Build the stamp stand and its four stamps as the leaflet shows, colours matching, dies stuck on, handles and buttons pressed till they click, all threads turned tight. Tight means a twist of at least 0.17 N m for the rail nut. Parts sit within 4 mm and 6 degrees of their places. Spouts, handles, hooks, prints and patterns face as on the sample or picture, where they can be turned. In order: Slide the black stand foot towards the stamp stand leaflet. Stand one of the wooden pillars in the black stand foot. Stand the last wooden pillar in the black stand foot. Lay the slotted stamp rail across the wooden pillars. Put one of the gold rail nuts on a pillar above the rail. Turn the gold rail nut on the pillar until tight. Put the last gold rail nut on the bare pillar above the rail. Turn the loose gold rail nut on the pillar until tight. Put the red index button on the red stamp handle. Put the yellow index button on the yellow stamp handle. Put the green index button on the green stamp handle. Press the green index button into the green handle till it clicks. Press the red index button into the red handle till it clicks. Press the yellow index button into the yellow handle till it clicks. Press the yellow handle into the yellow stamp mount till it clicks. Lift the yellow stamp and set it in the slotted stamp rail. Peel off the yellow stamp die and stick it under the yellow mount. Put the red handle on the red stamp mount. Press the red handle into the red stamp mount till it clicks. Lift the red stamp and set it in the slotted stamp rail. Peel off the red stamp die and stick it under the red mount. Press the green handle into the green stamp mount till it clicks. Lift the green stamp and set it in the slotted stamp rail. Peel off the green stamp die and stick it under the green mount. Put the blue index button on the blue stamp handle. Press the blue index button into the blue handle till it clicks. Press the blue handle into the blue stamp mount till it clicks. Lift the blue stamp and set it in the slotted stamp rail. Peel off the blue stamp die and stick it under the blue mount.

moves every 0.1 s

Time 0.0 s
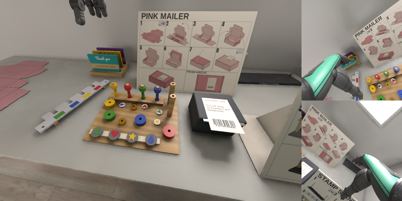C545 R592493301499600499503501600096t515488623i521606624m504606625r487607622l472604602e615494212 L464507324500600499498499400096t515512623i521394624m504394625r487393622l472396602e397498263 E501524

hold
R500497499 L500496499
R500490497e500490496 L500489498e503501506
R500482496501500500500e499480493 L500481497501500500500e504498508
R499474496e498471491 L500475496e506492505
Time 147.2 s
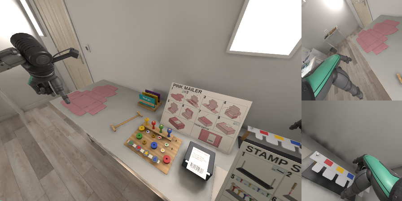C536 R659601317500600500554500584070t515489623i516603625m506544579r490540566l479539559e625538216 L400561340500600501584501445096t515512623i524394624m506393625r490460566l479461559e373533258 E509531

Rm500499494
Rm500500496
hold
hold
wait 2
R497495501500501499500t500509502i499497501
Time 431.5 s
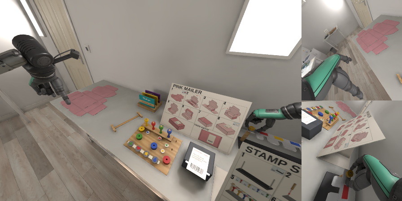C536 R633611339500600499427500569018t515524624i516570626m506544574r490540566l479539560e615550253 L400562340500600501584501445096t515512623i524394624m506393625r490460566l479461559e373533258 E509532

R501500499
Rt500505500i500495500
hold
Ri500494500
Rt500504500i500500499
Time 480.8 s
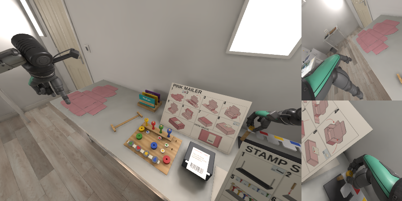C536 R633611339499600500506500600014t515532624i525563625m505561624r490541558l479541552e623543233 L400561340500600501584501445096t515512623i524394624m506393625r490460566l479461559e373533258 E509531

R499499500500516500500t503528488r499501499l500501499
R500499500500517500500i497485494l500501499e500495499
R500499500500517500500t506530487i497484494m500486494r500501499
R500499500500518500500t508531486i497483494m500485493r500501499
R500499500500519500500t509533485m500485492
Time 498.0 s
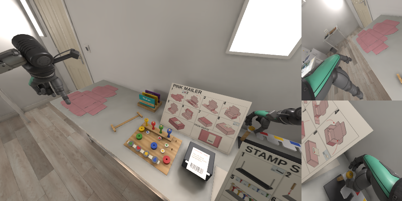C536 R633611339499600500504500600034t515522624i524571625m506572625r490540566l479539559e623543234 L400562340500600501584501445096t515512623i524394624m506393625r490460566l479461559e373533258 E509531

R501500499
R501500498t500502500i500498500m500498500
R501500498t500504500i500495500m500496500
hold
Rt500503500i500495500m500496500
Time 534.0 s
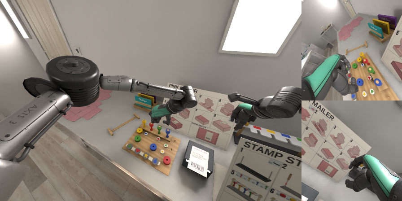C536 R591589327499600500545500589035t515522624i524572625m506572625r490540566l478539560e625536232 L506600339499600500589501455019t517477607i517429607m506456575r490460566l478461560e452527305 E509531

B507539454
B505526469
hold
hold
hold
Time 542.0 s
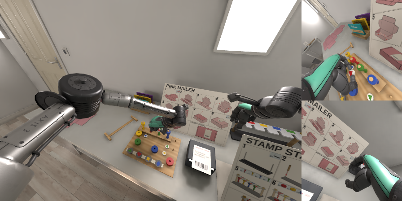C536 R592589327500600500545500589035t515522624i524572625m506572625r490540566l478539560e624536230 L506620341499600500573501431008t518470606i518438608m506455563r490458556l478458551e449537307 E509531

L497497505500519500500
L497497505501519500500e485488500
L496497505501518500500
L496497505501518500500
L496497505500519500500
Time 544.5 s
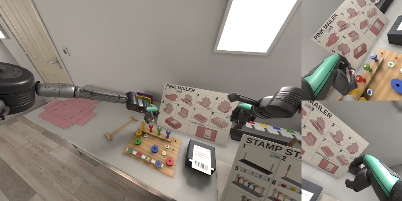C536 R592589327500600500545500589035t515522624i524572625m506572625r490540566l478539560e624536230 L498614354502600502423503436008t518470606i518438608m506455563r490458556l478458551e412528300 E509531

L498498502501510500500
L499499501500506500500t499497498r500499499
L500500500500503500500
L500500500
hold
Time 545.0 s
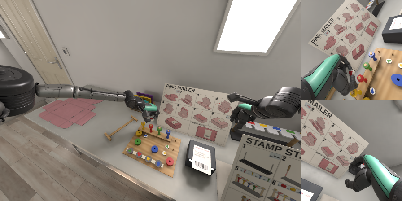C536 R592589327500600500545500589035t515522624i524572625m506572625r490540566l478539560e624536230 L497613355502600503417503444008t518470606i518438608m506455563r490457556l478458551e412529300 E509531

hold
hold
L500504500
L500509500499500501500
L500515499
L500519499499500500500
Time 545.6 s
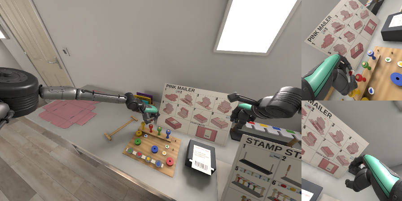C536 R592589327500600500545500589035t515522624i524572625m506572625r490540566l478539560e624536230 L497618355501600502417502444008t518470606i518438608m506455563r490457556l478458551e413531301 E509531

L500518499499500500500
L500513500
L500509500e504502502
L500507500
hold
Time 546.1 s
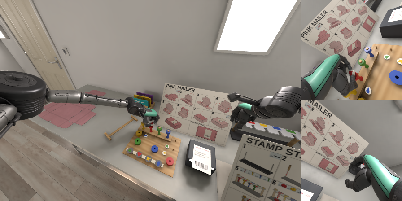C536 R592589327500600500545500589035t515522624i524572625m506572625r490540566l478539560e624536230 L498623354501600501417502444008t518470606i518438608m506455563r490457556l478458551e415533302 E509531

L500501500
hold
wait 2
L500498500
L499496500
L499496501
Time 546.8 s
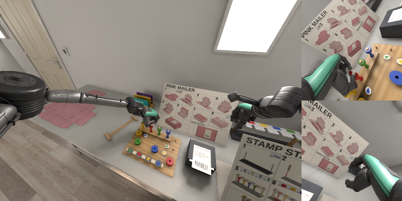C536 R592589327500600500545500589035t515522624i524572625m506572625r490540566l478539560e624536230 L497623354501600501417502444008t518470606i518438608m506455563r490457556l478458551e414533302 E509531

L499498502
L499502501
L500504500
L500504500t498497499i501508496
hold
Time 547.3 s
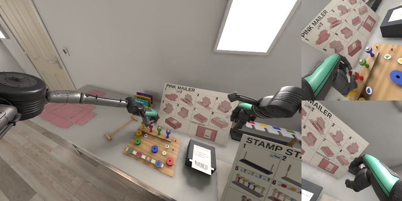C536 R592589327500600500545500589035t515522624i524572625m506572625r490540566l478539560e624536230 L497624355501600501417502444008t517470606i518438608m506455563r490457556l478458551e415534302 E509531

hold
hold
hold
hold
hold
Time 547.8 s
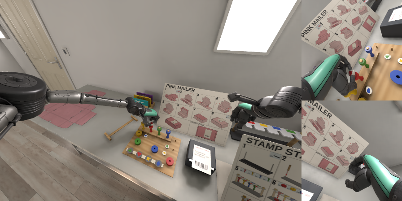C536 R592589327500600500545500589035t515522624i524572625m506572625r490540566l478539560e624536230 L497624355501600501417502444008t516470607i518438608m506455563r490457556l478458551e415534302 E509531

hold
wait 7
L500497500
L500495500
L499496499t501497498
L499499498
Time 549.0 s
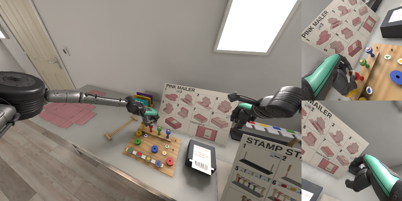C536 R592589327500600500545500589035t515522624i524572625m506572625r490540566l478539560e624536230 L497623355501600501417502444008t516470607i518438608m506455563r490457556l478458551e414533301 E509531

L499502499
L499504500
hold
hold
hold
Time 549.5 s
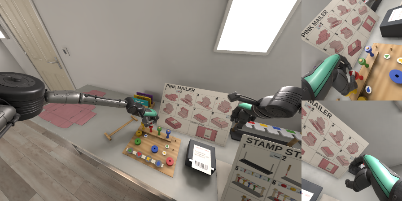C536 R592589327500600500545500589035t515522624i524572625m506572625r490540566l478539560e624536230 L497623355501600501417502444008t517470607i518438608m506455563r490457556l478458551e414534302 E509531

L500501500
hold
hold
hold
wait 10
L500498500
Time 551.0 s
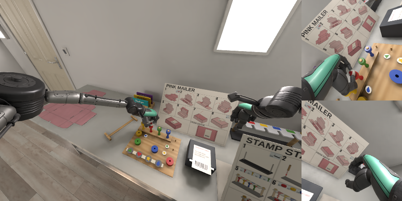C536 R592589327500600500545500589035t515522624i524572625m506572625r490540566l478539560e624536230 L497624355501600501417502444008t517470607i518438608m506455563r490457556l478458551e414534302 E509531

L500496499
L499496499
L498499499
L499502499
L500504500
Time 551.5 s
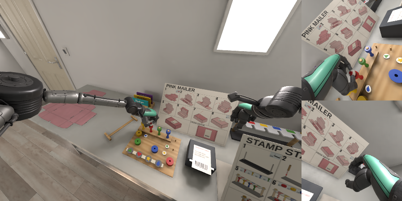C536 R592589327500600500545500589035t515522624i524572625m506572625r490540566l478539560e624536230 L496623354501600501417502444008t518470607i518438608m506455563r490457556l478458551e413534301 E509531

L500503500
hold
hold
hold
hold
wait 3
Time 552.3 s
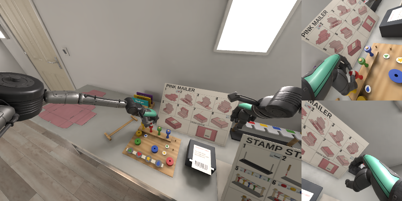C536 R592589327500600500545500589035t515522624i524572625m506572625r490540566l478539560e624536230 L496623354501600501417502444008t518470606i518438608m506455563r490457556l478458551e413534301 E509531

hold
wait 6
L500498500
L500496500
L499497499
L498500499
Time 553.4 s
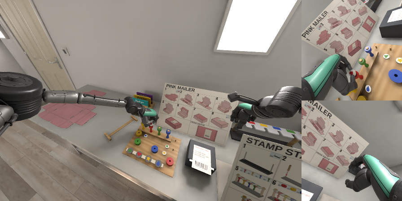C536 R592589327500600500545500589035t515522624i524572625m506572625r490540566l478539560e624536230 L496623354501600501417502444008t518470607i518438608m506455563r490457556l478458551e413534301 E509531

L498502499e500499500
L499504500e503498501
Le501499500
L501500500
hold
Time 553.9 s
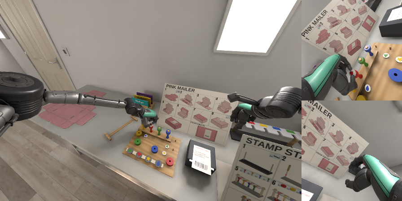C536 R592589327500600500545500589035t515522624i524572625m506572625r490540566l478539560e624536230 L496624354501600501417502444008t518470607i518439608m506455563r490457556l478458551e413534301 E509531

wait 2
Lt500498499i501504498
Lt500500501i500501500
L500499500t500501500i500499500
Lt500502500i500498500
L500500500t500503500i500497500
Lt500504500i500497500
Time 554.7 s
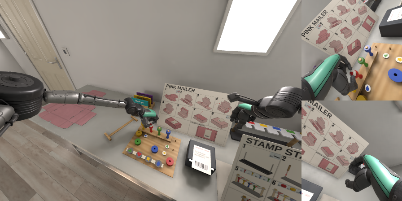C536 R592589327500600500545500589035t515522624i524572625m506572625r490540566l478539560e624536230 L496624354501600501417502444011t518472607i518436608m506455563r490457556l478458551e413533301 E509531

hold
Lt500501500i500497500m500501505r500502504l500501502
Li499498500m500502507r500501504l501502505
L500499500m500501507r500502507l500501504
L500494500m500500506
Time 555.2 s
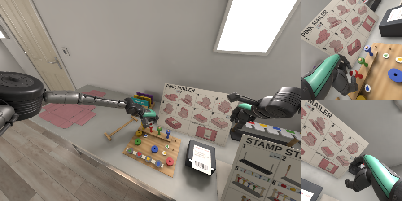C536 R592589327500600500545500589035t515522624i524572625m506572625r490540566l478539560e624536230 L496624354501600501417502444014t518474607i517433608m506457570r490459561l478460555e413534301 E509531

L500487499t499502500i500497500r500499503l500500502
L502480495500501500500m500499503r500500502
L505478490499503500500i500497500r500500502
L511487478499506500500m500500501l500500502
L517500467499510501500r500500501e503495501
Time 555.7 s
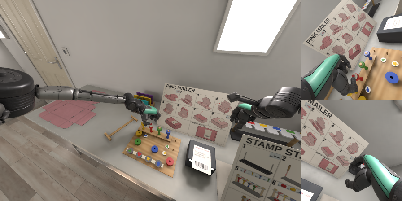C536 R592589327500600500545500589035t515522624i524572625m506572625r490540566l478539560e624536230 L498616349502600501415502448018t517476607i517429608m506456574r490459565l478460558e411530300 E509531

L521510460500512501500e507498503
L523513457500513501500l501500501e509500504
L524514456499513501500e511502505
L523515457499513501500l501501501e514503506
L518516465499511500500
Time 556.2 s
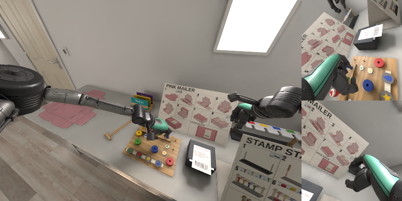C536 R592589327500600500545500589035t515522624i524572625m506572625r490540566l478539560e624536230 L510622327500600500405500469019t517476607i517429608m506457574r490459566l479460559e417530302 E509531

L513517475499508500500
L507521485t500501499
L504522492500502500500
L501518497
L500512499
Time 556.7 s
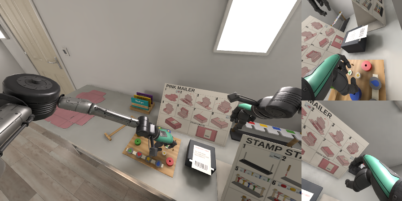C536 R592589327500600500545500589035t515522624i524572625m506572625r490540566l478539560e624536230 L514632320500600499403499477019t517477606i517429608m506457574r490459566l479461560e421537304 E509531

L500506501
L500502500
hold
hold
hold
L500505501
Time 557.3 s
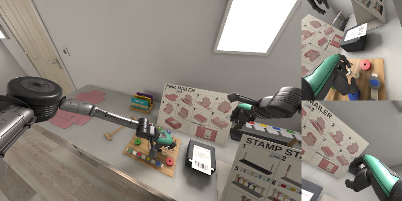C536 R592589327500600500545500589035t515522624i524572625m506572625r490540566l478539560e624536230 L514634320500600499403499477019t517477606i517429608m506457574r490459566l479461560e421538304 E509531

L500511501
L500516501
L501517501500501500500
L501516500
L500512500500500500500
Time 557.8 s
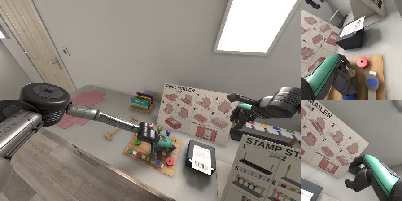C536 R592589327500600500545500589035t515522624i524572625m506572625r490540566l478539560e624536230 L514642320499600499403499478019t517477606i517429608m506457574r490459566l479461560e423543305 E509531

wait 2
L500501501i499499500
hold
Lt500498500i500502500
Lt500495500i500505500
hold
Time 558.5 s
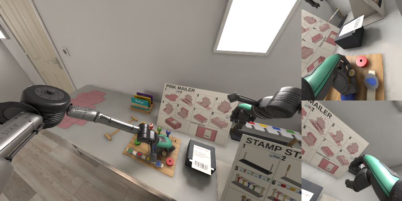C536 R592589327500600500545500589035t515522624i524572625m506572625r490540566l478539560e624536230 L514643320500600499403500477016t517475606i517432608m506457574r490459566l479461560e423544305 E509531

Lt501496500i501505500
Li501505500
Li501505500
Li500502500
Li500501499m500500499l500500499
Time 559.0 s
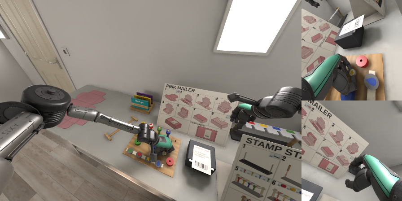C536 R592589327500600500545500589035t515522624i524572625m506572625r490540566l478539560e624536230 L514643320500600499403499477010t518472606i518438608m506457574r490459566l479461560e423544305 E509531

Lt500497498i500503498m500500497r500500498l500500498
Lt500496498i501504497r500500497l501500497
Lt500495498i501506498m500500497r500500497
Lt500496499m500500497r500500497l501499497
Lm500500497r500500497
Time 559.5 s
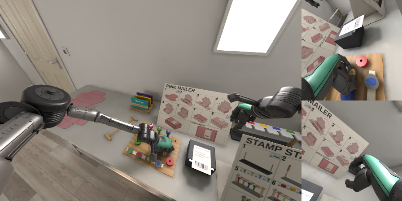C536 R592589327500600500545500589035t515522624i524572625m506572625r490540566l478539560e624536230 L514643320500600499403499477007t518470606i518438608m506456570r490460562l479461556e423544305 E509531

Lm500500497r500500497l500500498
Lm500500497r500500497l500500498
L500499500
L500493500m500500497r500499497l500499498
L500485500e499487501
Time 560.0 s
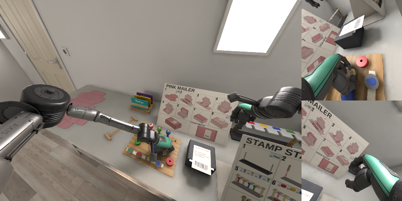C536 R592589327500600500545500589035t515522624i524572625m506572625r490540566l478539560e624536230 L514642320500600499403499477007t518469606i518438608m506456566r490460558l479460553e423543305 E509531

L498474502500499500500e496480500
L496467505500496500500m500499498r499499499l500499499e489477497
L491466511500492500500
L486472516499488500500
L482481522499485500500i501507497r500498499
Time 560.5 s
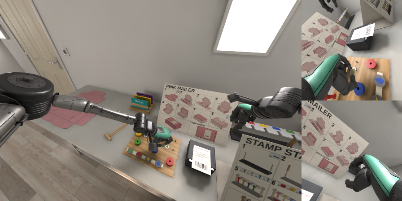C536 R592590327500600500545500589035t515522624i524572625m506572625r490540566l478539560e624536230 L510627325500600499406499467007t518469606i518438608m506455563r490458556l478458551e417534303 E509531

L480486526500483500500
L478490527500481500500
L478490527500481500500
L478490527500481500500
L478489528500481500500
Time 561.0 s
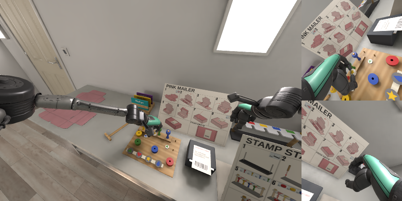C536 R592590327500600500545500589035t515522624i524572625m506572625r490540566l478539560e624536230 L499621339500600498422499438007t518469606i518438608m506455563r490457556l478458551e408534299 E509531

L478489528500481500500e493496496
L479489527500481500500
L478489527500481500500
L479489526500481500500
L481491524501483500500
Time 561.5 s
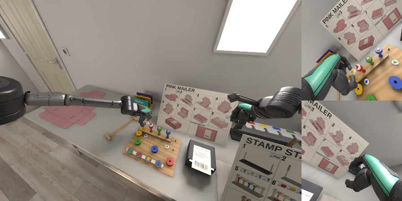C536 R592589327500600500545500589035t515522624i524572625m506572625r490540566l478539560e624536230 L488616353501600498447499415007t518469606i518438608m506455563r490457556l478458551e405533297 E509531

L484493520501486501500
L489494514500490501500
L494496509500494500500
L497498504
hold
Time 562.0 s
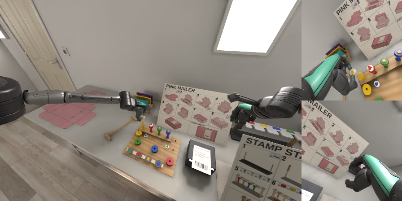C536 R592589327500600500545500589035t515522624i524572625m506572625r490540566l478539560e624536230 L483613360501600499462499408007t518469606i518438608m506455563r490457556l478458551e405533297 E509531

hold
hold
hold
L500504499500500501500
L500509499
L500516499500500502500
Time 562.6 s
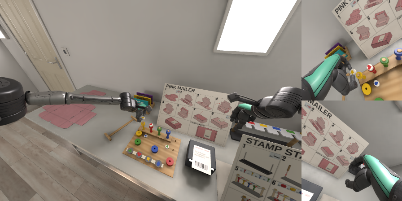C536 R592589327500600500545500589035t515522624i524572625m506572625r490540566l478539560e624536230 L483616360500600499462499408007t518469606i518438608m506455563r490457556l478458551e405534297 E509531

L499520500500500502500e508505505
L500519500
L500513500500500501500
L500509499
L500507499
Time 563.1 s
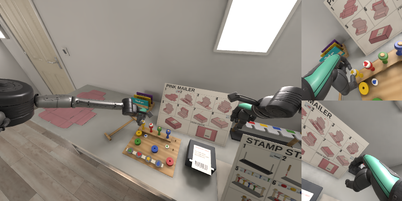C536 R592589327500600500545500589035t515522624i524572625m506572625r490540566l478539560e624536230 L483623359498600498462498408007t518469606i518438608m506455563r490457556l478458551e408536299 E509531

L500504500
hold
hold
hold
hold
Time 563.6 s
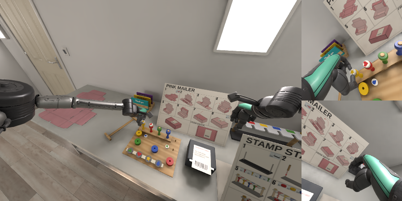C536 R592589327500600500545500589035t515522624i524572625m506572625r490540566l478539560e624536230 L483624360498600499462498408007t518469606i518438608m506455563r490457556l478458551e408537299 E509531

L500501499t500499499i501504498
L500500499t499500500i500501500
L500500500t500501500i500499500
Lt500502500i500498500
Lt500503500i500498500
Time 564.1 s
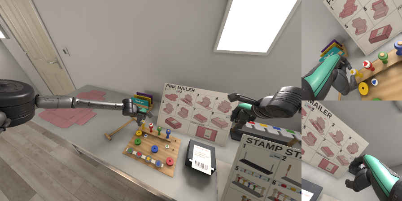C536 R592589327500600500545500589035t515522624i524572625m506572625r490540566l478539560e624536230 L483624359498600499462498408010t518471606i518436608m506455563r490457556l478458551e408537299 E509531

Lt500503500i500497500
Lt500503500i500497500m500500501
Lt500501500m500501505r500501502l500502504
L500498500i499499500m500500506r500502506l500501503
L500493500m500500506r500502504l501502506
